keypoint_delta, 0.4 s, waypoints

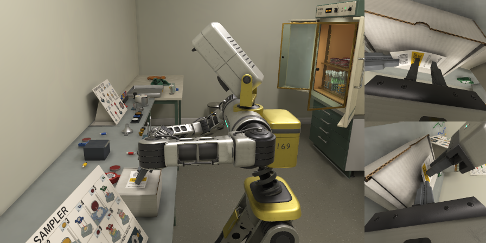R -178 575 1159, -25 42 -87, -11 -91 -41, 0. L -176 576 1086, -50 86 0, -1 -1 -100, 30. Base. Camera 687, 0 30 95, 100 1 0

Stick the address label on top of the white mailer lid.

R500499500 L500507500500501496500501505
